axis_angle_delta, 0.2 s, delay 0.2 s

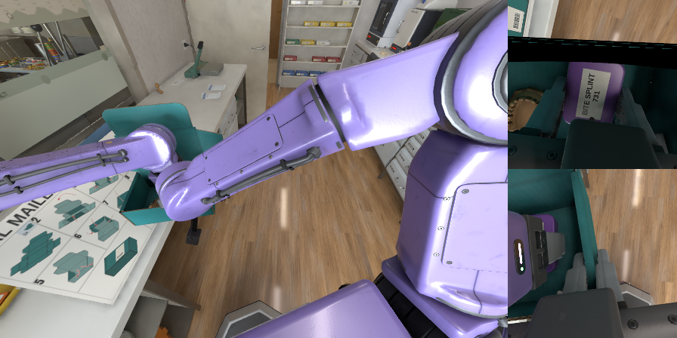R 432 1 202, 56 -10 -82, -18 -98 0, 13. L 486 68 175, 20 -5 -98, -31 -95 -1, 57. Base. Camera 127 -26 596, 65 -22 -73, -32 -95 0

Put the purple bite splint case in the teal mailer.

right position: 0.0 0.1 0.0; rotation: 0.73 -0.68 -0.04 0.2; gripper: 0.0
left position: -0.1 0.1 -1.1; rotation: -0.53 -0.83 -0.18 0.1; gripper: 5.4
